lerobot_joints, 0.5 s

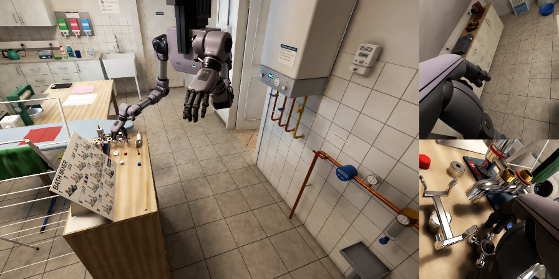R joints -11 13 94 8 -46 9, 417 -361 15, 0 0 -100, 100 -10 0, 69, tips 15 4 124, 24 88 126, 5 89 125, -11 40 67, -27 37 59. L joints 57 26 95 27 -115 3, 593 425 530, 0 0 -100, -100 0 0, 96, tips 15 12 123, 26 -105 124, 5 -106 125, -16 -106 122, -40 -102 103. Torso joints 765. Base. Camera 1106 770 831, -72 -41 -57, -51 86 3
{"right_j1.pos": -10.6, "right_j2.pos": 13.1, "right_j3.pos": 93.6, "right_j4.pos": 7.6, "right_j5.pos": -46.5, "right_j6.pos": 9.0, "right_grip.pos": 72, "right_thumb_x.pos": 14.9, "right_thumb_y.pos": 4.4, "right_thumb_z.pos": 124.5, "right_index_x.pos": 24.3, "right_index_y.pos": 88.4, "right_index_z.pos": 125.6, "right_middle_x.pos": 5.0, "right_middle_y.pos": 88.6, "right_middle_z.pos": 125.3, "right_ring_x.pos": -11.3, "right_ring_y.pos": 40.0, "right_ring_z.pos": 66.5, "right_little_x.pos": -27.0, "right_little_y.pos": 37.3, "right_little_z.pos": 59.4, "left_j1.pos": 56.9, "left_j2.pos": 26.4, "left_j3.pos": 95.2, "left_j4.pos": 27.4, "left_j5.pos": -114.5, "left_j6.pos": 2.5, "left_grip.pos": 100, "left_thumb_x.pos": 15.0, "left_thumb_y.pos": 12.0, "left_thumb_z.pos": 123.1, "left_index_x.pos": 25.9, "left_index_y.pos": -105.4, "left_index_z.pos": 124.4, "left_middle_x.pos": 5.0, "left_middle_y.pos": -106.2, "left_middle_z.pos": 125.3, "left_ring_x.pos": -16.1, "left_ring_y.pos": -106.3, "left_ring_z.pos": 121.7, "left_little_x.pos": -39.7, "left_little_y.pos": -102.0, "left_little_z.pos": 103.2, "t1.pos": 764.6, "forward.pos": 0.0, "left.pos": 0.0, "turn_left.pos": 0.0}

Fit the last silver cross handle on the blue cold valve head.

{"right_j1.pos": -10.6, "right_j2.pos": 13.1, "right_j3.pos": 93.6, "right_j4.pos": 7.6, "right_j5.pos": -46.5, "right_j6.pos": 9.0, "right_grip.pos": 58, "right_thumb_x.pos": 15.0, "right_thumb_y.pos": 11.9, "right_thumb_z.pos": 124.5, "right_index_x.pos": 24.0, "right_index_y.pos": 81.5, "right_index_z.pos": 125.6, "right_middle_x.pos": 5.0, "right_middle_y.pos": 80.0, "right_middle_z.pos": 125.3, "right_ring_x.pos": -11.3, "right_ring_y.pos": 39.3, "right_ring_z.pos": 66.0, "right_little_x.pos": -27.2, "right_little_y.pos": 37.2, "right_little_z.pos": 59.5, "left_j1.pos": 56.9, "left_j2.pos": 26.4, "left_j3.pos": 95.2, "left_j4.pos": 27.4, "left_j5.pos": -114.5, "left_j6.pos": 2.5, "left_grip.pos": 100, "left_thumb_x.pos": 15.0, "left_thumb_y.pos": 11.9, "left_thumb_z.pos": 123.1, "left_index_x.pos": 25.9, "left_index_y.pos": -105.4, "left_index_z.pos": 124.4, "left_middle_x.pos": 5.0, "left_middle_y.pos": -106.2, "left_middle_z.pos": 125.3, "left_ring_x.pos": -16.1, "left_ring_y.pos": -106.3, "left_ring_z.pos": 121.7, "left_little_x.pos": -39.7, "left_little_y.pos": -102.0, "left_little_z.pos": 103.2, "t1.pos": 764.6, "forward.pos": 0.0, "left.pos": 0.0, "turn_left.pos": 0.0}
